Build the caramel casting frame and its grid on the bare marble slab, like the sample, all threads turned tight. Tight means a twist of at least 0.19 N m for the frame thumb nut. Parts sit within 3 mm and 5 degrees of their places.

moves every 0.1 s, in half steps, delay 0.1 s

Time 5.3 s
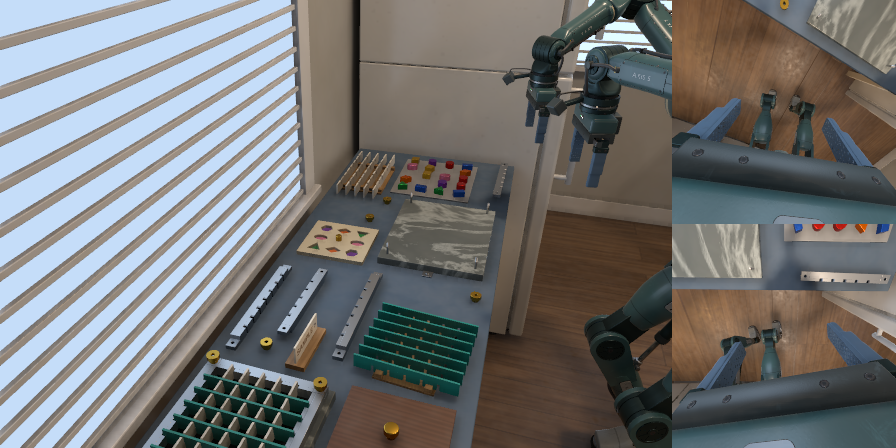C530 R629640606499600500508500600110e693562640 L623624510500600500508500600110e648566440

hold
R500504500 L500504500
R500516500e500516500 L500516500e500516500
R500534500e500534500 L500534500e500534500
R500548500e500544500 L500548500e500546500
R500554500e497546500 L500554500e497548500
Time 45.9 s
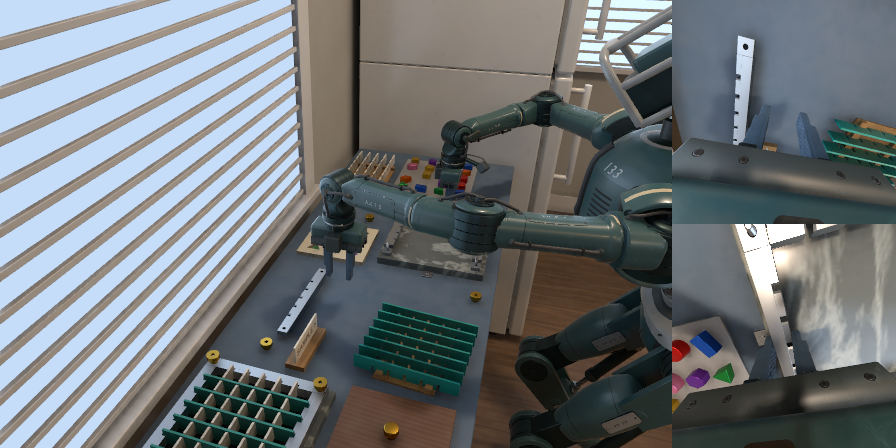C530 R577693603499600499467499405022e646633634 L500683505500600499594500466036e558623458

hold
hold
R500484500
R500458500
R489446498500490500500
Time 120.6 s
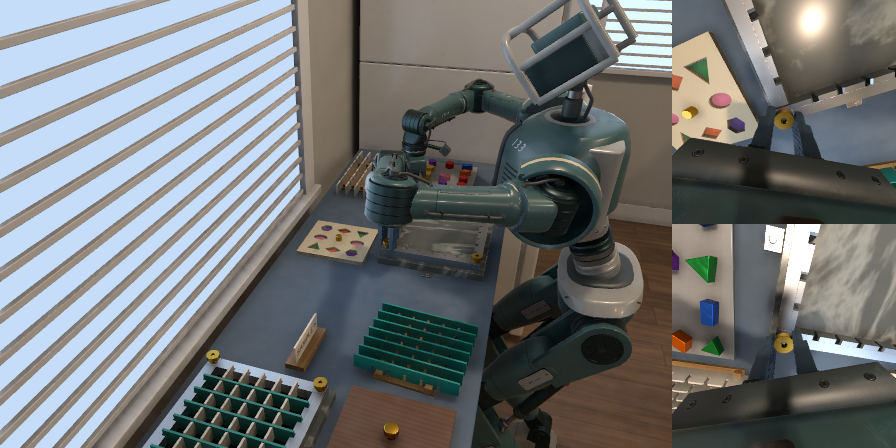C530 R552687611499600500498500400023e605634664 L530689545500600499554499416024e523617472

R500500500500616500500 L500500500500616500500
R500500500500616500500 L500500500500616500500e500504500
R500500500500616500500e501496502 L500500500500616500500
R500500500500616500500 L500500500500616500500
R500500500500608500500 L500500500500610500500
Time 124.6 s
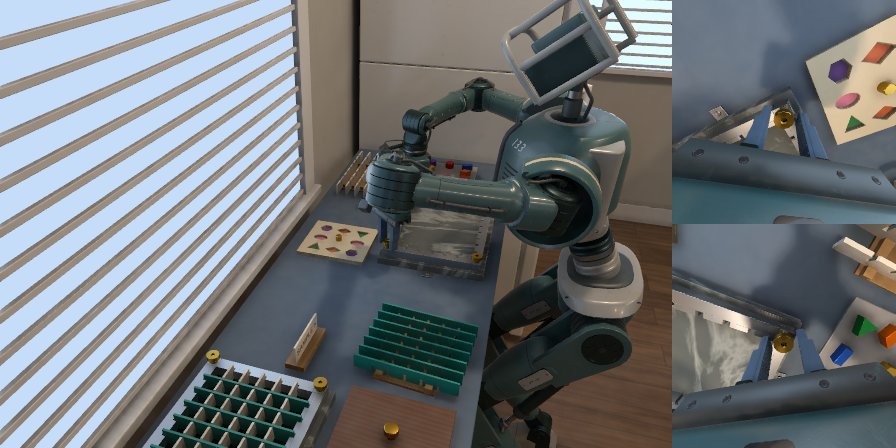C530 R552687611499600499464500593034e605632664 L530689545501600499447501585034e524611473

hold
R500500500500500500500
hold
R500500500500508500500 L500500500500508500500
R500500500500546500500e501494502 L500500500500550500500
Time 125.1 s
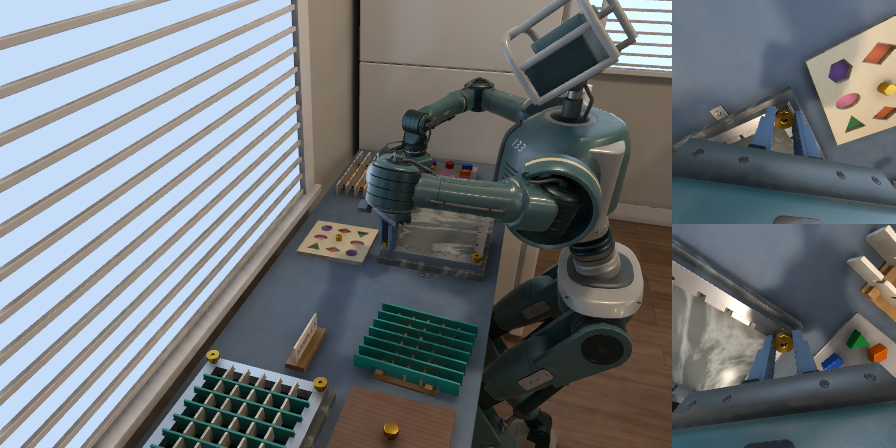C530 R552687611499600500453500589024e605632664 L530689545501600499447501585023e524611474

R500500500500586500500 L500500500500594500500
R500500500500606500500 L500500500500614500500e499506498
R501500502500610500500 L500500500500618500500
R501500502500610500500 L500500500500620500500
R501500502500610500500 L500500500500620500500e499506498
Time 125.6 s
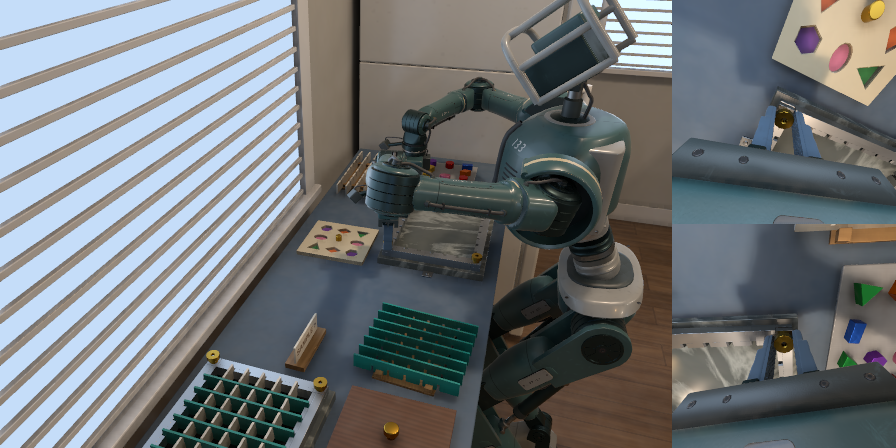C530 R552687611499600500524500597024e605632664 L530689545500600499523501597023e524613473

R501500502500610500500 L500500500500618500500
R501500502500610500500e500496500 L500500500500620500500
R501500502500610500500 L498500501500620500500e499508498
R501500502500610500500 L498500501500618500500
R501500502500610500500 L498500501500618500500e499504498
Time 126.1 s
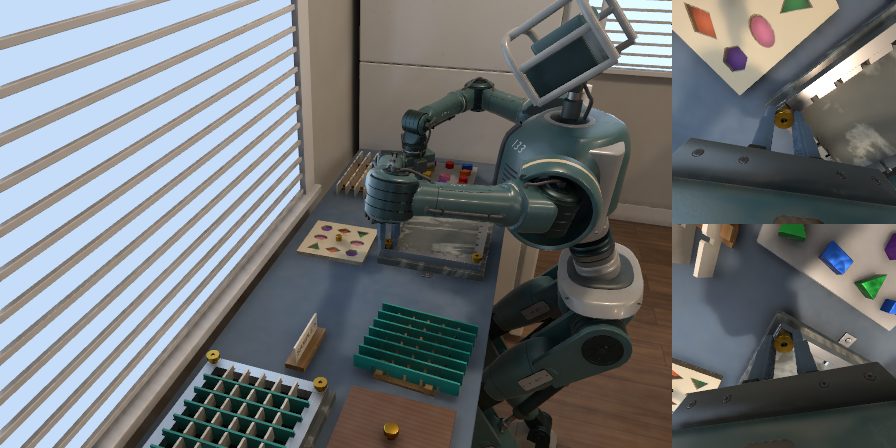C530 R552688611499600499595501531024e605632664 L530689544500600499597500524023e524615472

R501500502500610500500 L500500500500620500500
R501500502500612500500 L500500500500620500500e500504500
R501500502500612500500 L500500500500618500500
R501500502500610500500 L500500500500620500500
R501500502502610499500 L500500500500620500500e500504500
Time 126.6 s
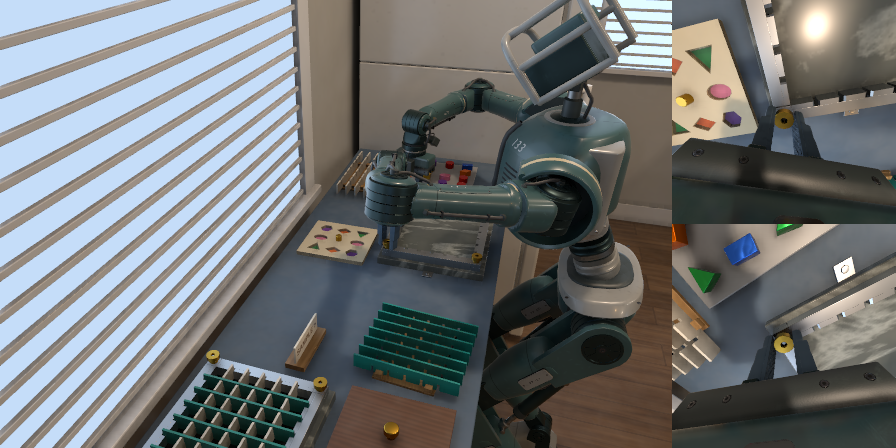C530 R552688611499600499576500435024e605633664 L530689545500600500566500425023e523617472

R501500502502610499500 L500500500500618500500
R501500502500610500500 L500500500500614500500
R501500502500610500500 L500500500500594500500e500504503
R500500500500608500500 L500500500500570500500
R500500500500588500500 L500500500500558500500
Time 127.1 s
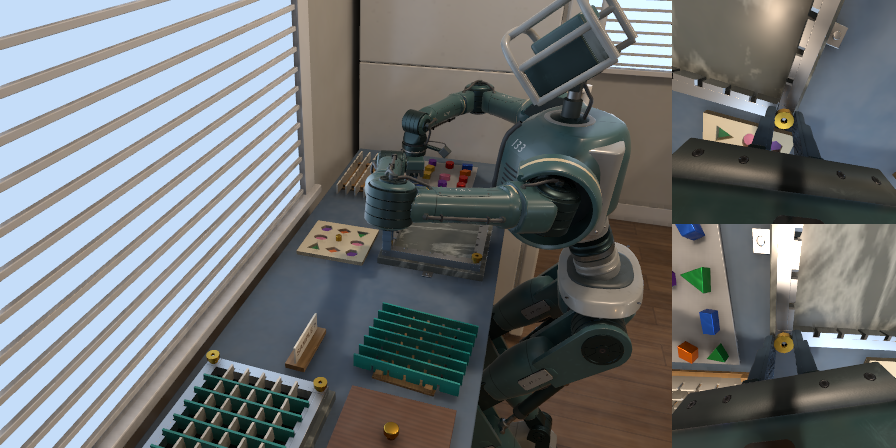C530 R552688611499600499485499401024e605634664 L530689545500600500470500404023e523618472

R500500500500566500500e501496502 L500500500500552500500
R500500500500556500500 L500500500500534500500
R500500500500552500500
R500500500500534500500
hold
